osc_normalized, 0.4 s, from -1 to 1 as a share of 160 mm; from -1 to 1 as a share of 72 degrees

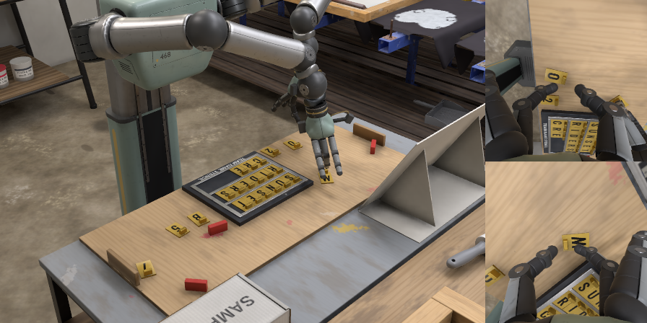R 543 179 62, 14 10 -98, 78 -62 5, 26, tips 0 -23 145, 23 100 131, 0 21 146, -23 102 129. L 384 257 103, 0 0 -100, 100 2 0, 26, tips 0 23 145, 23 -102 129, 0 -21 146, -23 -102 129. Base. Camera 1558 -1017 987, -65 57 -51, 67 74 -3

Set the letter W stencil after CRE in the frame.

[0.000, 0.002, -0.035, 0.000, 0.000, 0.000, 0.58, 0.000, 0.000, 0.000, 0.000, 0.000, 0.000, 0.000, 0.000, 0.000, 0.000, 0.000, 0.000, -0.002, 0.043, 0.002, 0.000, 0.000, 0.000, 0.59, 0.000, 0.000, 0.000, 0.000, 0.000, 0.000, 0.000, 0.000, 0.000, 0.000, 0.000, 0.000, 0.000, 0.000, 0.000]
